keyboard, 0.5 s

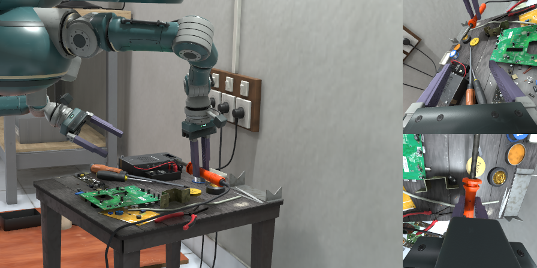R 13 422 1574, 7 99 12, 81 -13 57, 19. L -237 386 1703, 90 42 -15, -35 45 -82, 80. Camera 504, 1 20 98, 100 -3 0

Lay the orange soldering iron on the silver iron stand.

R> d105 f6 w51 i2 q1 l7 x19 L> d19 r1 w6 k11 q14 l11
